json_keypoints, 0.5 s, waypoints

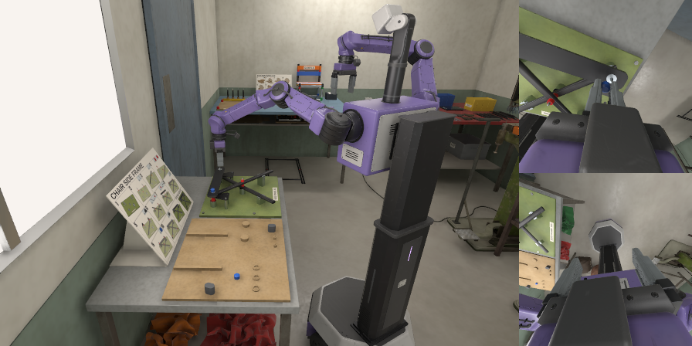R 357 -37 463, 0 0 -100, 0 -100 0, 94. L 572 502 123, 0 0 -100, 95 -32 0, 17. Base. Camera -743 992 702, 80 -43 -41, -47 -88 1
{"right": {"points": [357.1, -37.4, 583.5, 357.1, 19.6, 463.5, 357.1, -94.4, 463.5]}, "left": {"points": [572.0, 501.2, 243.2, 589.3, 495.8, 123.2, 554.3, 507.5, 123.3]}, "base": [0.0, 0.0, 0.000]}

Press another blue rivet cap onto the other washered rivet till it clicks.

{"right": {"points": [356.6, -37.4, 583.6, 356.6, 19.6, 463.7, 356.6, -94.4, 463.6]}, "left": {"points": [584.2, 500.5, 240.8, 593.9, 497.8, 120.8, 574.5, 504.3, 120.8]}, "base": [0.0, -0.1, -0.001]}
